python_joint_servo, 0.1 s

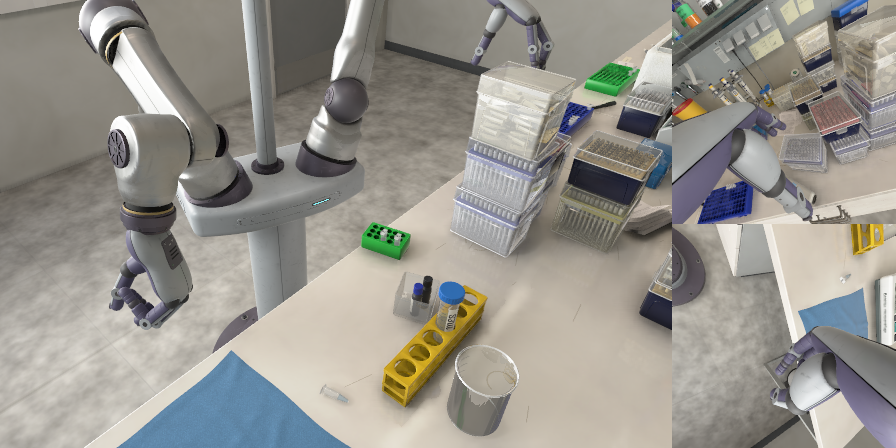R joints -2 27 88 -40 60 -35, 519 -410 80, -21 -67 -71, 58 50 -64, 4, tips 17 33 137, 24 70 139, 5 36 98, -11 30 88. L joints -7 -20 115 -43 54 49, 351 400 253, 9 -10 -99, -86 -51 -3, 106, tips 17 12 136, 28 -115 137, 5 -116 138, -18 -116 134. Camera 1067 -378 596, -70 38 -61, 47 88 1
right.servo_j([-0.033, 0.475, 1.541, -0.690, 1.049, -0.612])
right.gripper.move(0.004)
right.move_thumb(0.017, 0.033, 0.137)
right.move_index(0.024, 0.070, 0.139)
right.move_middle(0.005, 0.036, 0.098)
right.move_ring(-0.011, 0.030, 0.088)
left.servo_j([-0.120, -0.341, 2.004, -0.743, 0.942, 0.858])
left.gripper.move(0.106)
left.move_thumb(0.017, 0.012, 0.136)
left.move_index(0.028, -0.115, 0.137)
left.move_middle(0.005, -0.116, 0.138)
left.move_ring(-0.018, -0.116, 0.134)

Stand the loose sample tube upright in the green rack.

right.servo_j([-0.008, 0.495, 1.473, -0.518, 1.084, -0.830])
right.move_middle(0.005, 0.036, 0.099)
